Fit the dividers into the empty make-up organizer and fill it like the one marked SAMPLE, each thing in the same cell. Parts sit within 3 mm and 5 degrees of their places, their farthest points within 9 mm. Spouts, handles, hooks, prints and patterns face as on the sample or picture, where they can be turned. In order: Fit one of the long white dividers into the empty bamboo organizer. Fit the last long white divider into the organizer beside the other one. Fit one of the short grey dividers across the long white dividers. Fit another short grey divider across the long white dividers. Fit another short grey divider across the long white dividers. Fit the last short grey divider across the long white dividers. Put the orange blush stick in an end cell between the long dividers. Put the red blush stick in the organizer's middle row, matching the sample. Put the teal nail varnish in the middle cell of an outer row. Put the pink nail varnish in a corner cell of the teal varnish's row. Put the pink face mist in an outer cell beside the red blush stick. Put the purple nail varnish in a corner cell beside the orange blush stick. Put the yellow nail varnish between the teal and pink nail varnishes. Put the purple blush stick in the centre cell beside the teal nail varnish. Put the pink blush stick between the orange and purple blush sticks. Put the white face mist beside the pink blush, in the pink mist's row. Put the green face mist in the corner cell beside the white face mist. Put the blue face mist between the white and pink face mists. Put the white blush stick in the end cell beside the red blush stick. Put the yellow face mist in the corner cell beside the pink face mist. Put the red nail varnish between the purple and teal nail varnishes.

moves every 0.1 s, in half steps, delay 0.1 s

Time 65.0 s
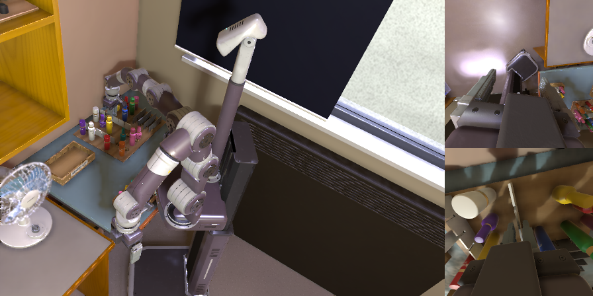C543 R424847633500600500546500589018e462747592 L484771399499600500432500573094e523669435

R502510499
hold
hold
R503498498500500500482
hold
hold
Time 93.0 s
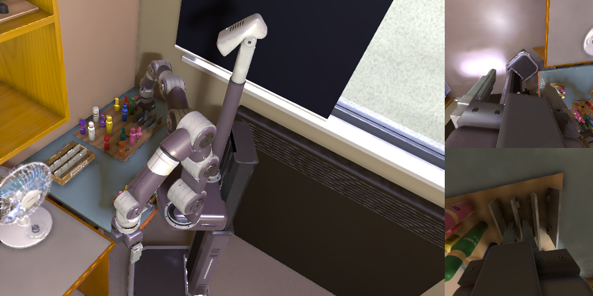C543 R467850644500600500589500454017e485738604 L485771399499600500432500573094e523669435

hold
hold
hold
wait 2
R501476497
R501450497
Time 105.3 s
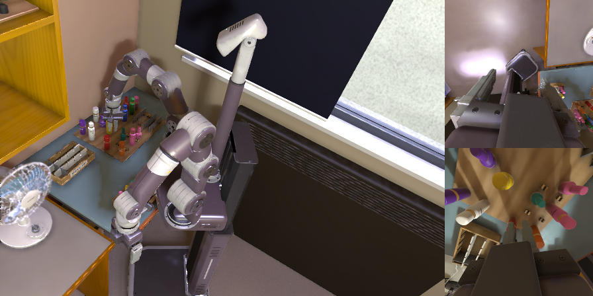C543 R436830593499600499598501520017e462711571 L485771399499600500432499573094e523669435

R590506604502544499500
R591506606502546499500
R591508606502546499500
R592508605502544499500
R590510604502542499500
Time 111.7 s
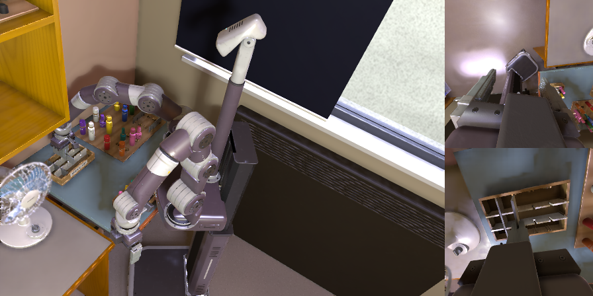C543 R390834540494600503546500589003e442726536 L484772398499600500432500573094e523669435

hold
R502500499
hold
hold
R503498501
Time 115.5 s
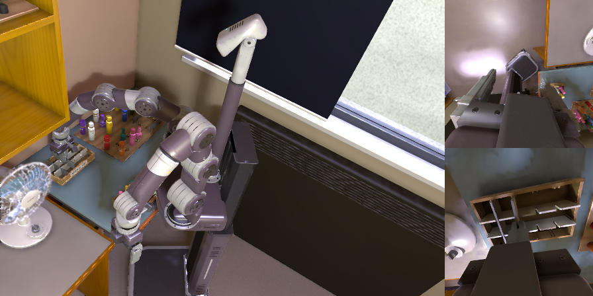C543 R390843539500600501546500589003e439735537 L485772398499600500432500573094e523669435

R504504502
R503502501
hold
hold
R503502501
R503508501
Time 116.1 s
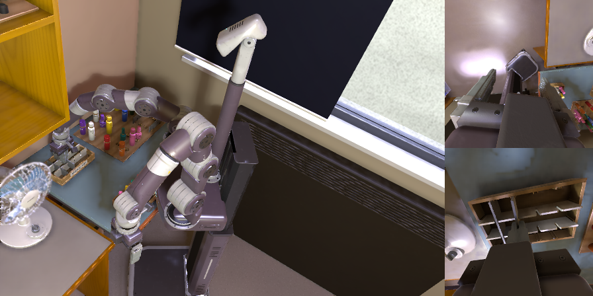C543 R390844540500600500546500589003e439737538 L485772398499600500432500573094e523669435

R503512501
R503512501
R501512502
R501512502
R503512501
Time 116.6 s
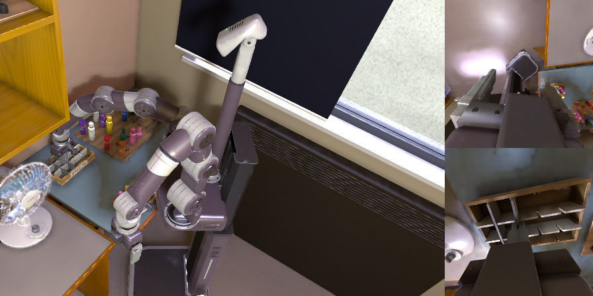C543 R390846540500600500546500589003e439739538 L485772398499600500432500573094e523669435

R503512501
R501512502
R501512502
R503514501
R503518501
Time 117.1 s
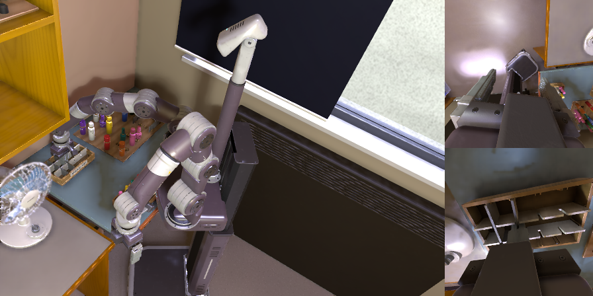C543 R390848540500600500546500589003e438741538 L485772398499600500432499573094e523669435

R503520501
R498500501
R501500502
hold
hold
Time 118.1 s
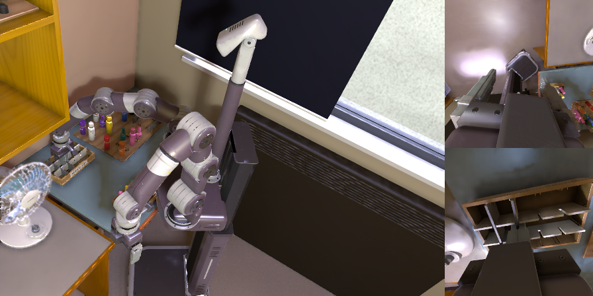C543 R390848540500600500546500589014e439741538 L485772398499600500432500573094e523669435

hold
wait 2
R503480501
R504456502
R511426510500496500500
R522408519500490500500
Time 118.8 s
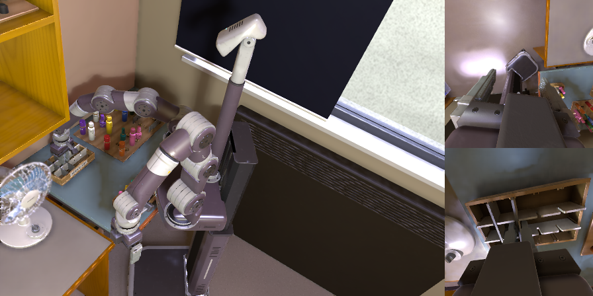C543 R390844540500600500546500589014e439737538 L484772398499600500432500573094e523669435

R543410542500480500500
R567428564501470497500
R583454582501462497500
R590476590501458497500
R594490592501456497500
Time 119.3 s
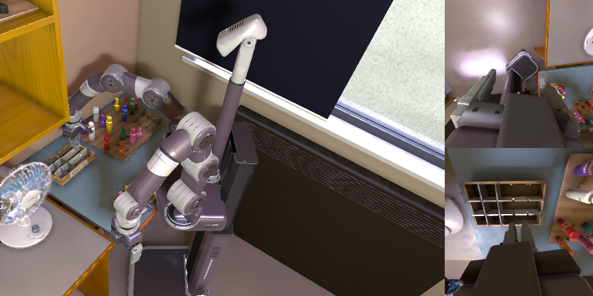C543 R402825553499600500526500597014e448715546 L485772398499600500432500573094e523669435

R594492592502456499503
R595494594502456499500
R597494593501456497500
R597494593501456497500
R594492592502458499500
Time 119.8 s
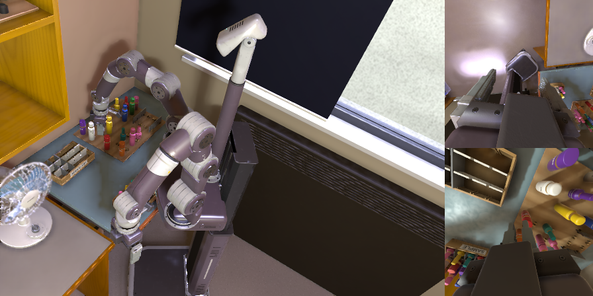C543 R426823577499600500486500599017e460706561 L485772399499600500432500573094e523669435

R592492593502458499500
R597494593501456497500
R597494593502456496500
R594492592503456498500
R594492592502456499500
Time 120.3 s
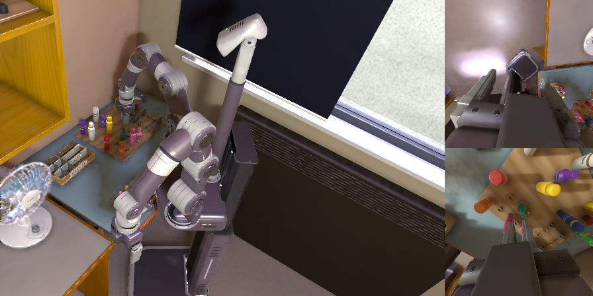C543 R450821602499600499450500586017e475703577 L485771399499600500432499573094e523669435

R595494591502456499500
R595498594502456499500
R593506590502458496500
R581528579502462496500
R565552565502470499500
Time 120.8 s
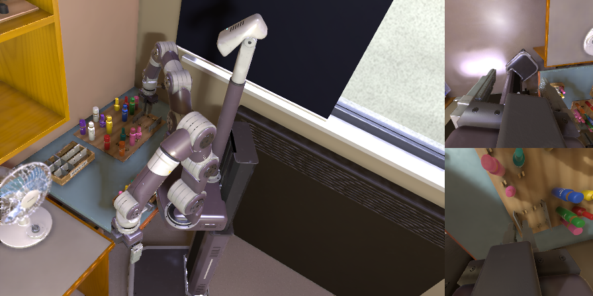C543 R473821626499600499420500560017e490706590 L485771399499600500432499573094e523669435

R544574543502480499500
R527584523502488499500
R510572508
R503550501
R501524497
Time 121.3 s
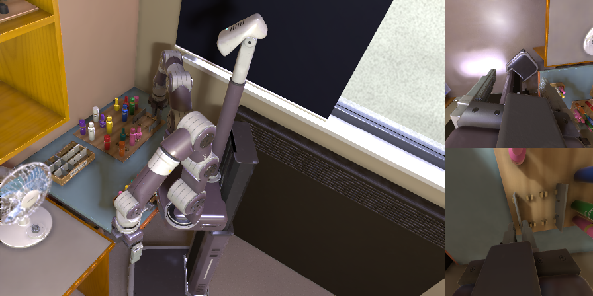C543 R483839636500600499411500546017e495722601 L485771399499600500432500573094e523669435

R501508497
hold
hold
hold
hold
hold
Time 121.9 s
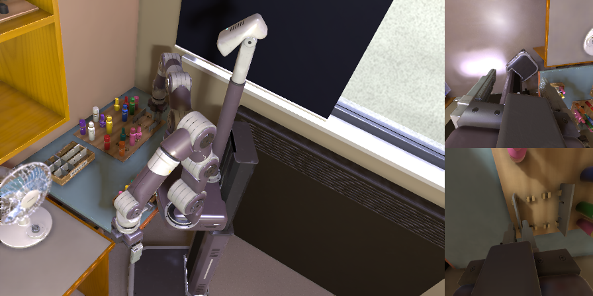C543 R483842636500600500411500546017e495725602 L485771399499600500432500573094e523669435

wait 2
R498506497
R498516497502500499500
R499524498
R499526498
R501524497
R501518497
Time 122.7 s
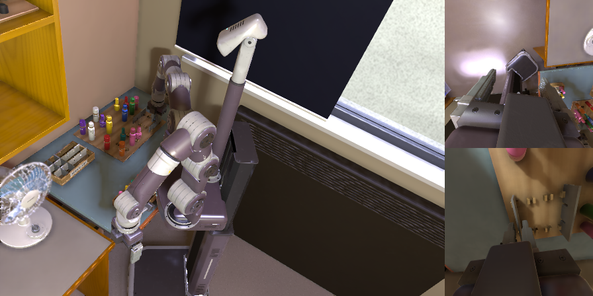C543 R483847636500600500411500546017e494729603 L485771399499600500432500573094e523669435

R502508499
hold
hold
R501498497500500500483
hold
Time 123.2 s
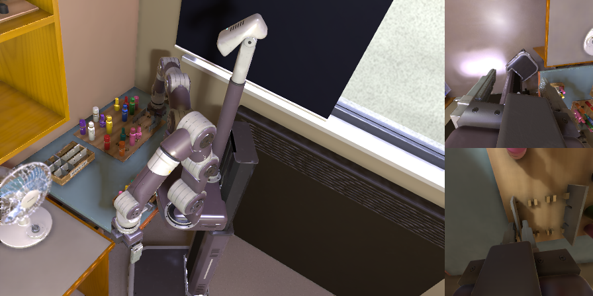C543 R483850636500600500411500546017e494731603 L485771399499600500432500573094e523669435

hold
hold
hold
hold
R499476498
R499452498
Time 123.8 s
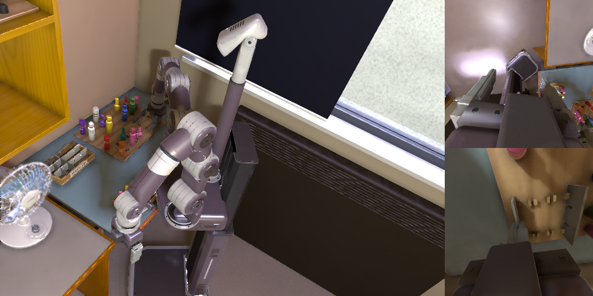C543 R483849636500600500411500546003e494731603 L485771399499600500432500573094e523669435

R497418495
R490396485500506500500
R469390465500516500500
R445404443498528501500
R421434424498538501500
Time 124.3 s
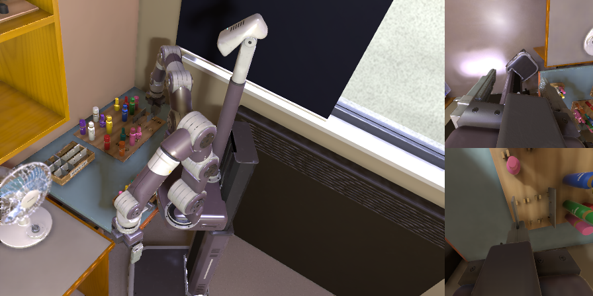C543 R478826631500600501415499553003e493713596 L485771399499600500432500573094e523669435

R408462411498546501500
R402480406498550501500
R401486404498550501500
R402488401498548501500
R403488403498548504500
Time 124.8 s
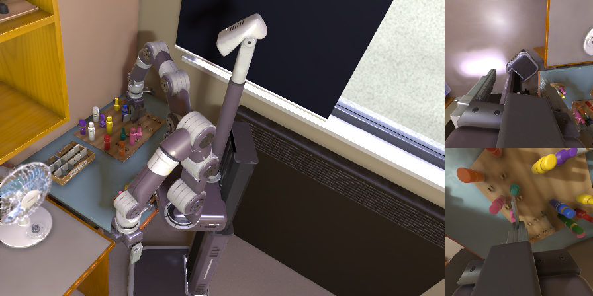C543 R457818611501600501441500581003e480702580 L485771399499600500432500573094e523669435

R403488403498550504500
R403488403498550501500
R400486402498550501500
R400486402499550503500
R402488401498550504500
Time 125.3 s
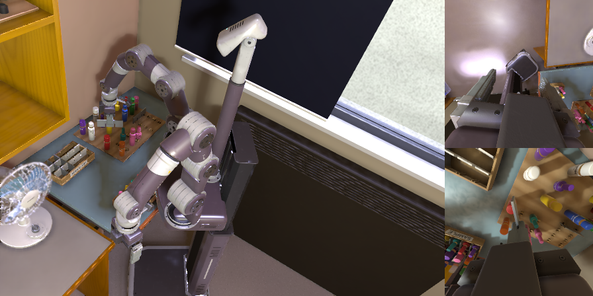C543 R429815583501600501486499599003e466701564 L485771399499600500432500573094e523669435

R403488403499550506500
R401490404500550507500
R401496404502548511500
R409518413500544512500
R422544426499538510500
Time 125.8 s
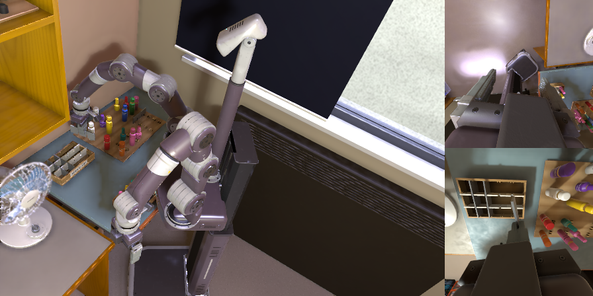C543 R404814558497600503529498596003e454705548 L485772398499600500432500573094e523669435

R446572449499526506500
R470584472499516506500
R488576489
R498554497
R502528499
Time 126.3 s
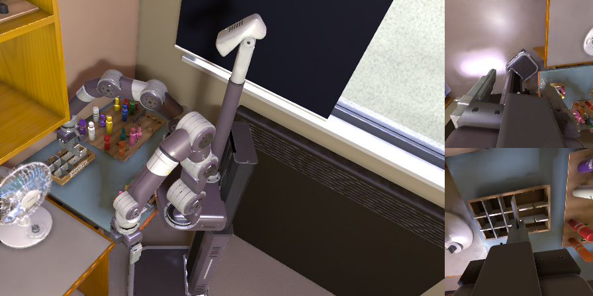C543 R394832549495600503545500589003e444721542 L484772399499600500432500573094e523669435

hold
hold
hold
R501506502
R502512503
R502516503
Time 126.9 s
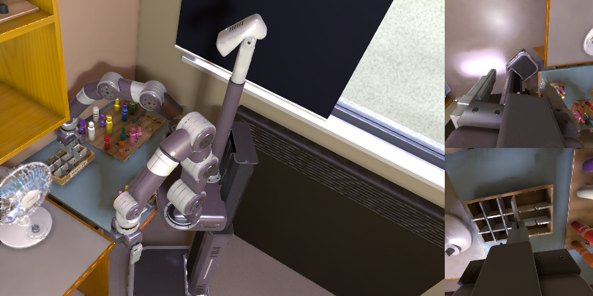C543 R394835548494600503545500589003e443725542 L485772398499600500432500573094e523669435

R503514501
R503508501
hold
hold
hold
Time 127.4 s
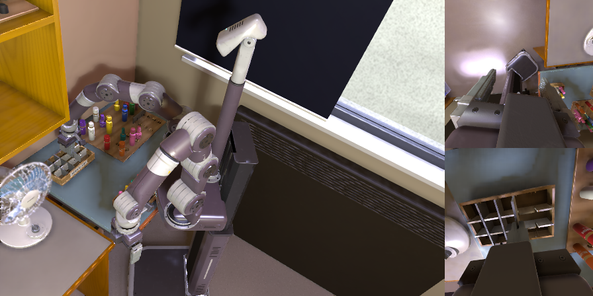C543 R394838549494600503545500589003e443727542 L485772398499600500432500573094e523669435

hold
hold
R503500501
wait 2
R503502501
R503506501
R503508501
R503508501
R503508501
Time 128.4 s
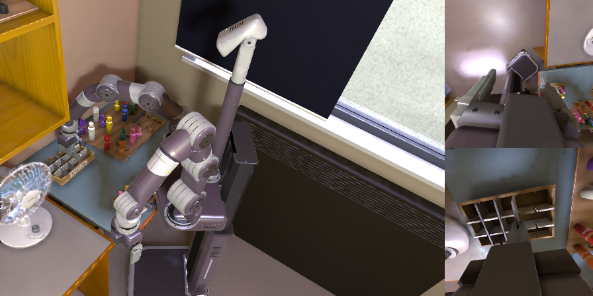C543 R394839549494600503545500589003e443728543 L485772398499600500432500573094e523669435

hold
R504506500
R504506500
R504506500499500498500
R504506500498500497500
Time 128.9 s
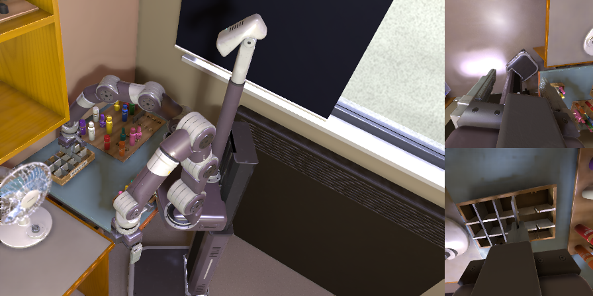C543 R395840549494600503545500589003e442729543 L485772398499600500432500573094e523669435

R504506500497500495500
R504506500497500495500
R503508501498500494500
R503508501
R503510501498500497500
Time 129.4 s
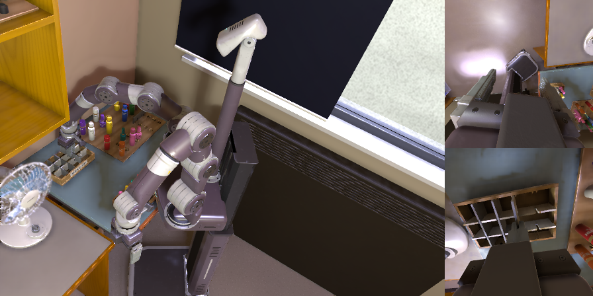C543 R394841549498600501545500589003e442731543 L485772398499600500432500573094e523669435

R503510501498500497500
R501512502498500497500
R501512502
R503510501
hold
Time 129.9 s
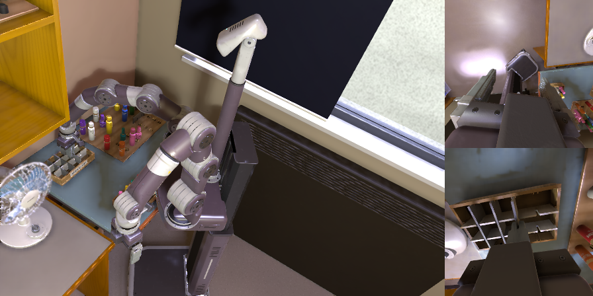C543 R394843549500600500545500589003e441734544 L485772398499600500432500573094e523669435

hold
hold
R503506501
R503510501
R503512501
R503512501
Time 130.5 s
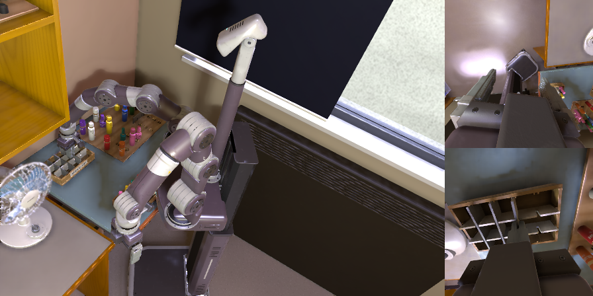C543 R394845549500600500545500589003e441735544 L485772398499600500432500573094e523669435

R503514501
R503514501
R503512501
R503512501
R503514501
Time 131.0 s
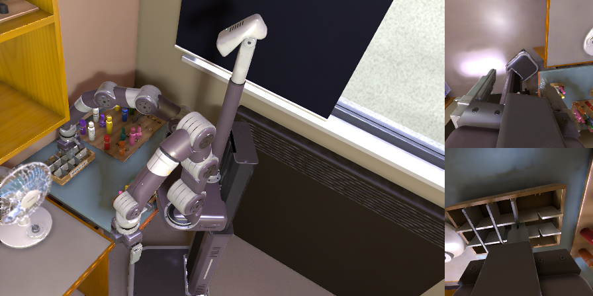C543 R394847549500600500545500589003e440738544 L485772398499600500432500573094e523669435

R503514501
R503516501
R503520501
R503522501
R501500502500500500500
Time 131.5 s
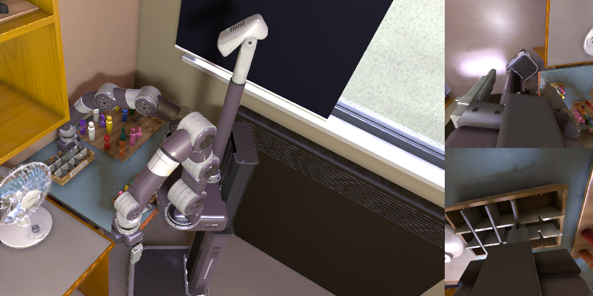C543 R394848549501600499545500589003e440739544 L485772398499600500432499573094e523669435

hold
hold
hold
hold
hold
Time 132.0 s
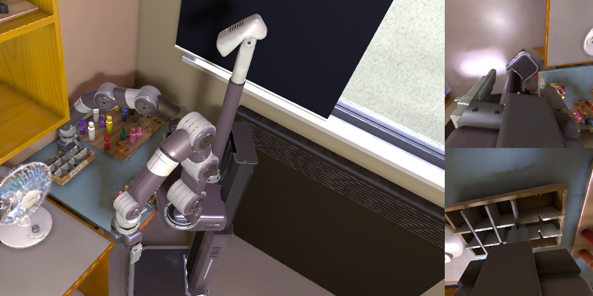C543 R394848549501600499545500589003e440739544 L485772398499600500432500573094e523669435

R503500501500500500511
hold
hold
hold
hold
hold
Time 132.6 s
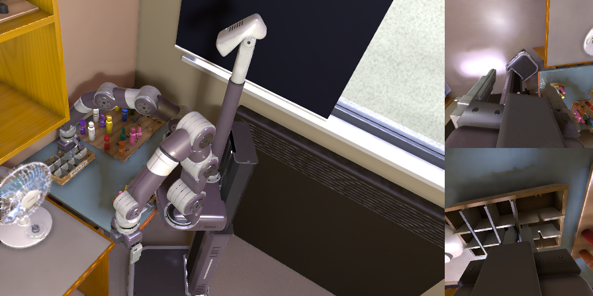C543 R394849549501600499545500589014e440739544 L484772399499600500432500573094e523669435

hold
R502480499501500502500
R503456501
R503424501
R509402506500498500500
R524398530500488500500
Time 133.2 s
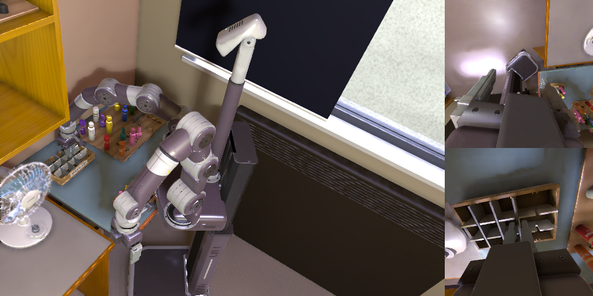C543 R394840549500600500545500589014e441731544 L484772399499600500432500573094e523669435

R541408557502474499500
R557440582501462497500
R569472601501454497500
R573492608501452497500
R576500608501450497503
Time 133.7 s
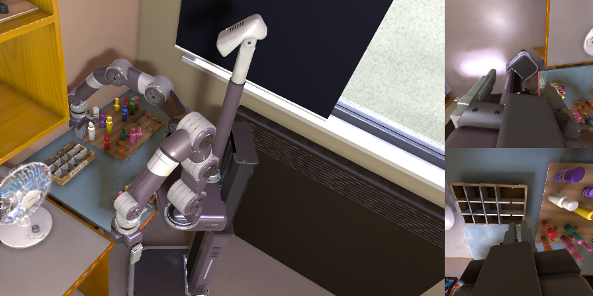C543 R405821565500600500521500598014e451712553 L485772398499600500432499573094e523669435

R576502608502450499500
R575504607502452499500
R575502607502452499500
R576502608502450499500
R577502610502450499500
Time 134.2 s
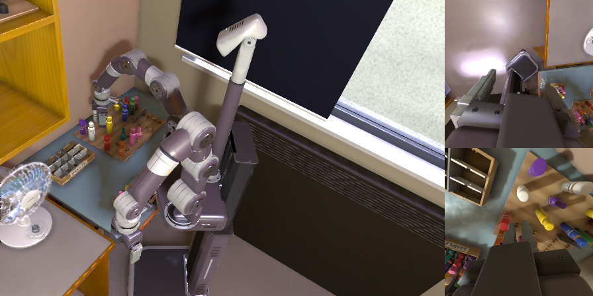C543 R423822594500600500477500597017e461710570 L485772399499600500432499573094e523669435

R576504608502450499500
R575504607502452499500
R576504608503450498500
R574502609503450498500
R573506605502452499500
